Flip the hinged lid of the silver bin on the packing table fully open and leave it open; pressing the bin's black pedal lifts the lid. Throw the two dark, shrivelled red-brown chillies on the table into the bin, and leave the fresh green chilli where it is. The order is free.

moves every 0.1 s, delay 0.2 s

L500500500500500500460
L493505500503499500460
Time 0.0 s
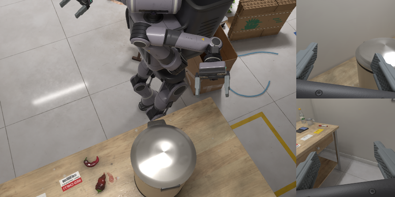C561 R400740509438516423421487560094e432782603 L561707366488507401406532514094e496698431

L481512501508498501460
L469517502512497501500e465531495
L461522503516496501500e458544488
L458525503518496502460e461550485
L459525503518496503460e467548494
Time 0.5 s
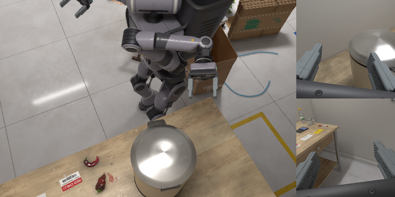C561 R400740509438516423421487560094e432782603 L549714366492524403405528515054e482711429

L460524503518496504460e474542504
L461523504518495505460e480540500
L463522504518494505460e485538495
L465522503517494506483e489532499
L468520501515493507500
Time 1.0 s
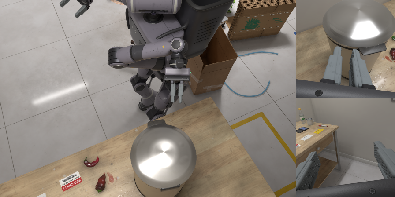C561 R400740509438516423421487560094e432782603 L526727368497555417402516513014e468736427

L471518500513491508500
L474518497511488509500
L477518493508486509500
L482517490504488507500
L487516490502491504500
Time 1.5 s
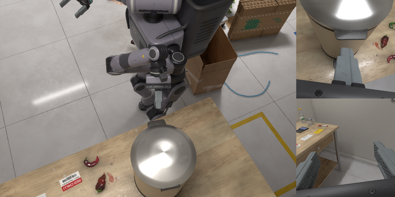C561 R400740509438516423421487560094e432782603 L511737367502573431400499495000e465749429

L493511493501495502500
hold
L500500499
hold
L500500500
L502505500
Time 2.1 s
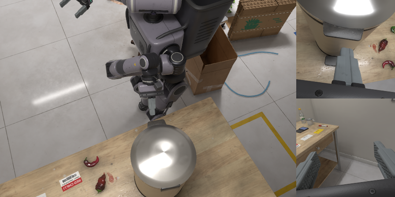C561 R400740509438516423421487560094e432782603 L507742364505574433401495486000e464755429

L503511499
L504515497
L504516495
L505515492
L505513489
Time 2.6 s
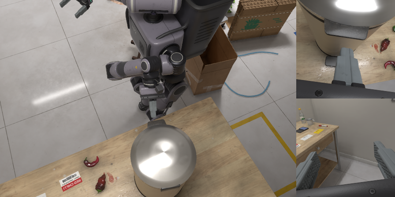C561 R400740509438516423421487560094e432782603 L508748363505574433401495487000e464759428

L503507488
L502497489
L502488492
L501484497
L500482499
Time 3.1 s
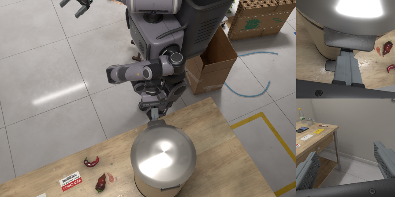C561 R400740509438516423421487560094e432782603 L510749357505574433401495487000e465758424

L500480499
L501477496499500500500
L501473493498500500500
L502467486497500499500
L504460478496500499500e510467490
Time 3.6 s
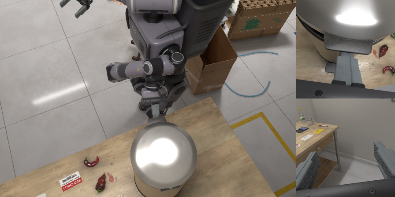C561 R400740509438516423421487560094e432782603 L510737356505574432401495487000e467749421

L506457471495499499500e513463490
L506458468495499499500
L507464461495500498500
L508471454495500498500
L509479450495499499500
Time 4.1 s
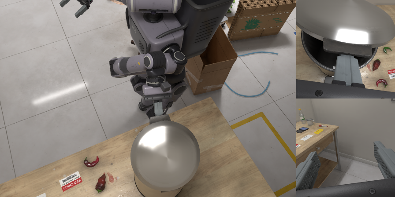C561 R400740510439515423421487560094e432782603 L513713342508567427401497486000e474732414

L509483449495499499500
L509487450495500499500
L509491448495500499500
L509496450495500499500
L509499453495500499500
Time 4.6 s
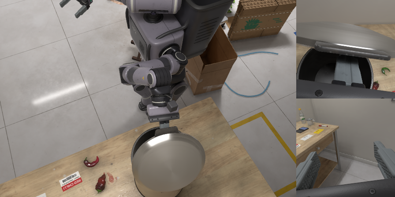C561 R400740509439516423421487560094e432782603 L518705314511562422401498485000e487724399

L508501460495500499500
L506503468496500499500
L504504476497500500500
L503503482498500500500
L502502489
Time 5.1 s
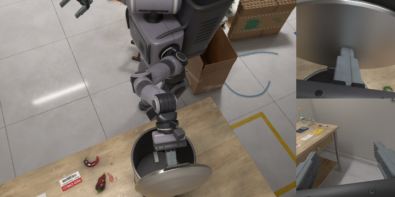C561 R400740509439516423421487560094e432782603 L522706294512556418401498485000e498724389

hold
hold
hold
hold
hold
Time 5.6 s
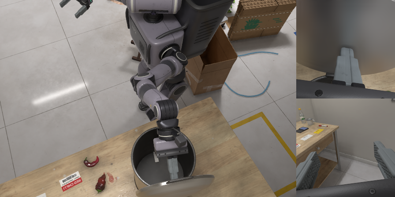C561 R400740509438516423421487560094e432782603 L522706291512555418401498484000e500724388

hold
L490504508501502500500
L479508517502505500500
L467514521503508500500
L460519521504510500540
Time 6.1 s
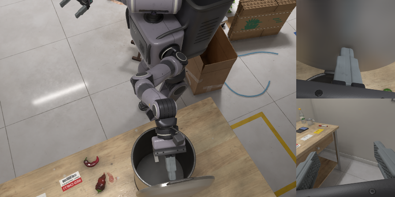C561 R401740509438516423421487560094e432782603 L518708295509556418401498488000e495725391

L457522520504512499540e474515517
L456524520505513499540e477515516
L455524519505513499540
L455524518505513499540
L455526518505513499540
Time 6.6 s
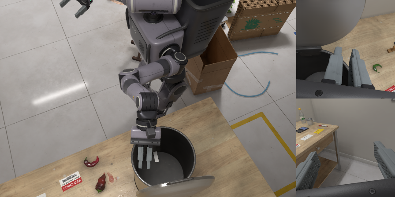C561 R400740509438516423421487560094e432782603 L494720306491562422401500511040e481733400

L456526517504513499529
L457527517504514499500
L458529517504514499500
L460531517504514498500
L462534517503514498500
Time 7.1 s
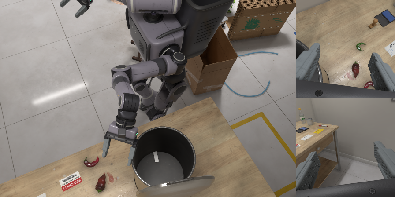C561 R400740509438516423421487560094e432782603 L470735316474568432407500536085e473740410

L466537516503514499500
L470540516503514499500
L473542516502515499500
L475544515502515499500
L477546515502515499500
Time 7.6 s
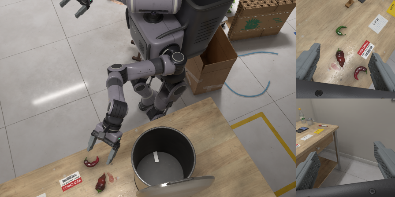C561 R400740509438516423421487560094e432782603 L451756325459572445420501560085e467751418

L480546514501514499500
L483547514501514499500
L486549513501514499500
L489549512501513500500
L491549512501513500500
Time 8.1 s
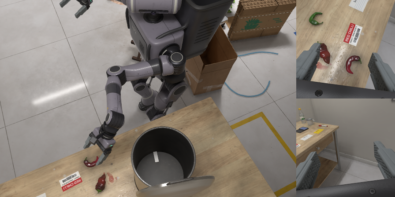C561 R400740509438516423421487560094e432782603 L441782333447574459440501580085e465763423

L494548511500512500500
L496545510500511501500
L499536507500508501500
L501524503500504500500
L501512501
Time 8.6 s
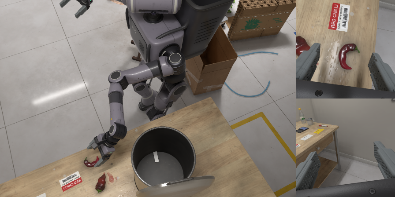C561 R400740509438516423421487560094e432782603 L438807338439574472458500591085e467776425

L500504501
hold
hold
L496507497500500500470
L492515495
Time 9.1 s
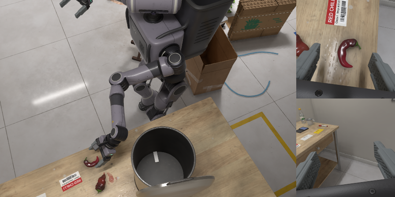C561 R400740509438516423421487560094e432782603 L438810338439574472459500591085e467777425

L490522495
L490525495
L492525495
L494524496
L496518498
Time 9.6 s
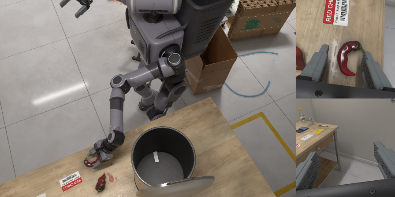C561 R400740509438516423421487560094e432782603 L433822336439574473459500591055e469782423

L498512500
L500506500
hold
hold
L500500500500500500460
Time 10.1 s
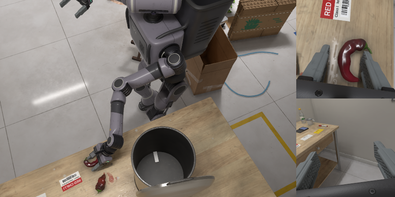C561 R400740509438516423421487560094e432782603 L432828335439574472459500591055e470785422

L500500500500501500460
L500500500500501500460
L500500500500500500500
L500500500500500500460
L500500500500500500481
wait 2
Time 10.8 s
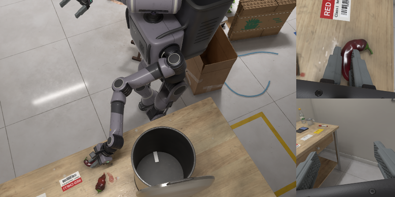C561 R400740509438516423421487560094e432782603 L432828335439574473460500592017e470785422

L501485500500499500500
L502470499500498500500
L504458499500496500500
L507452499500494500500
L510448497500492499500
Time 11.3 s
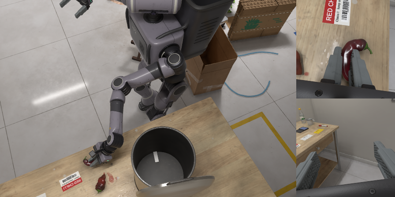C561 R400740509438516423421487560094e432782603 L433819335439574471457500590017e468780423

L512447496501491499500
L514448496501491499500
L515449496500490499500
L517449495500489499500
L519450495501489500500
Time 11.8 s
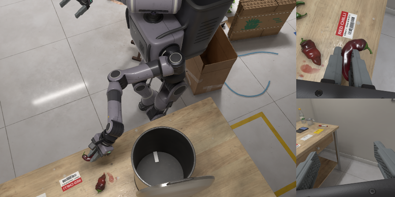C561 R400740509438516423421487560094e432782603 L439790333445575462443500582017e466766424

L521450494501489500500
L522451494500489499500
L522451494500489499500
L523452493500489500500
L525453493500490500500
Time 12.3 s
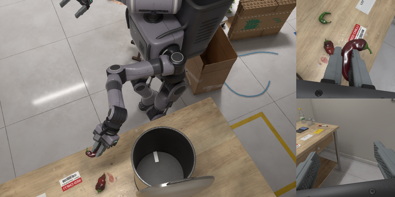C561 R400740509438516423421487560094e432782603 L450762330455576452427500568017e467752420

L527453493501490500500
L530455492500490500500
L533458491500489499500
L538464490501488499500
L544472488501486500500
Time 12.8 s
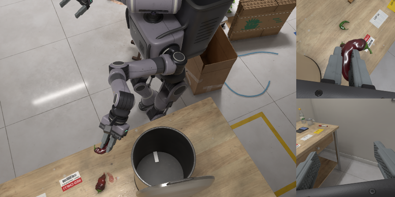C561 R400740509438516423421487560094e432782603 L466737326466576445415500552017e473736412

L550485488501485500500
L552497488501485499500
L551511488501486499500
L548522488501487499500
L543532490502488499500
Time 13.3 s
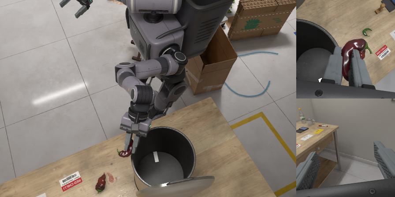C561 R400740509439516423421487560094e432782603 L492727320483578440404500527017e480731403

L538538492502489500500
L531542494502491500500
L525542495501493499500
L515535497501496499500
L507526499501498500540
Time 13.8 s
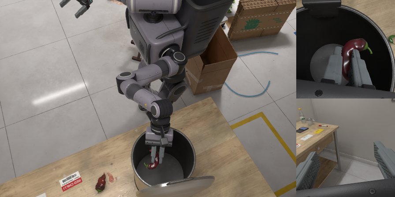C561 R400740509438516423421487560094e432782603 L513747315495580440400500507017e480742398

L502514500500499500540
L500504500500500500540
L500500500500500500540
L500499500500500500519
hold
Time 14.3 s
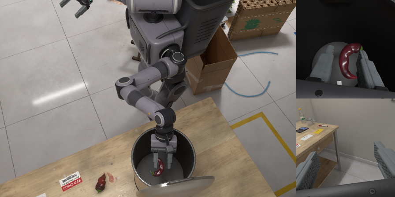C561 R400740509438516423421487560094e432782603 L516757314497580440400500505057e479746397

hold
hold
hold
hold
L497487500500501500510
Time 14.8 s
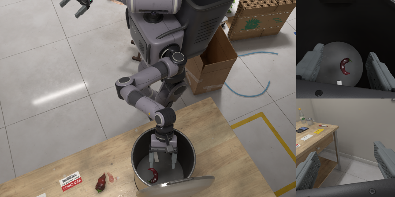C561 R400740509438516423421487560094e432782603 L516756314497580440400500505074e479746397

L493473499
L484463499499501500500
L474460498498502500500
L465463497498503500500
L458469496498504500500
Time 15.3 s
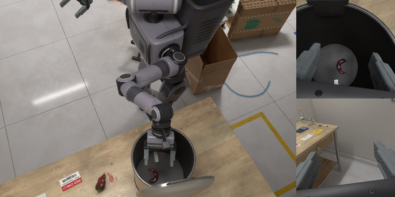C561 R400740509438516423421487560094e432782603 L509742314496579439400500507084e481738398

L452479496497505500500
L449489496497505500500
L448498496497505500500
L448507496498504500500
L451517497498504500500e491516505
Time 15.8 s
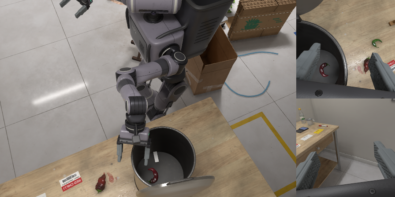C561 R400740509438516423421487560094e432782603 L483732312491577437401501515084e479735403

L455526499498504500500
L463535501498504501500
L469542503498503501500
L476546504499503500500
L481548504499503500500
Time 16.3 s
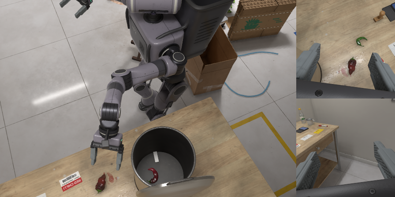C561 R400740509438516423421487560094e432782603 L460748312487575435402501522084e472747408

L485549505499502501500
L488550506
L490551505499501500500
L491552505
L492552506500501500500
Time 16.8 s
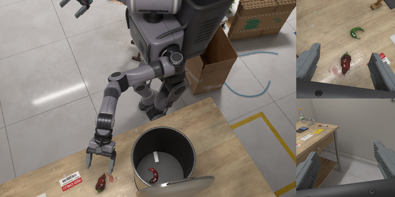C561 R400740509438516423421487560094e432782603 L452775315484573434403501525084e468765416

L494551506500502501500
L496550505
L496547505
L497538504
L498526503
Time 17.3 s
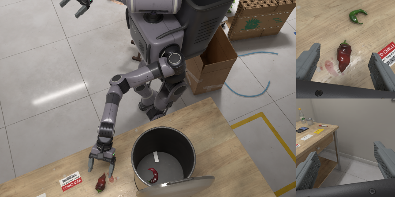C561 R400740509438516423421487560094e432782603 L448803317482573434404500527084e468780423

L500513501
hold
hold
L498507495499500500481
L497514489
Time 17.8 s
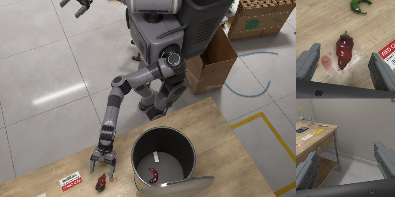C561 R400740509438516423421487560094e432782603 L448811318482573434404500527084e469784424

L496521486
L495524486
L496525489
L498523492
L499518495
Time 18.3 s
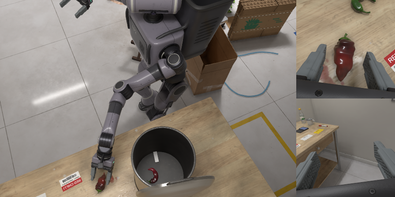C561 R400740509438516423421487560094e432782603 L446822312482573434404500527065e473788418

L499512497
L499507499
L500502500
hold
L500500500500501500460
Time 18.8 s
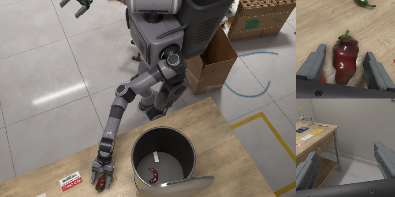C561 R400740509438516423421487560094e432782603 L445828310482573434404500527065e474790416

L500500500500501500460
L500500500500500500460
hold
hold
L500500500500500500465
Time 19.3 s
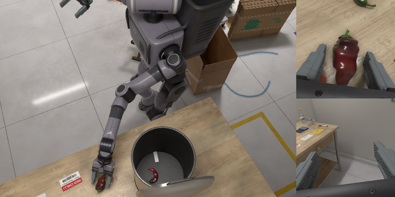C561 R400740509438516423421487560094e432782603 L445828310481573434404500527035e474790416

hold
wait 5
L501486500
L501471500
L502459501501499500500
L504451501501498500500
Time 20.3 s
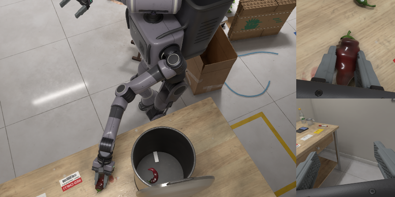C561 R400740509438516423421487560094e432782603 L445824310481572434404500527033e473787416

L506448501501498500500
L506448501501498500500
L507448500
L509448500501498499500
L510449501
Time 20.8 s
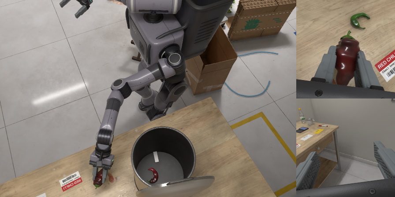C561 R400740509438516423421487560094e432782603 L448796311483573434403500525033e469774415

L510448500500498500500
L511449500501497500500
L512449501501497500500
L515450501
L516450501500498500500
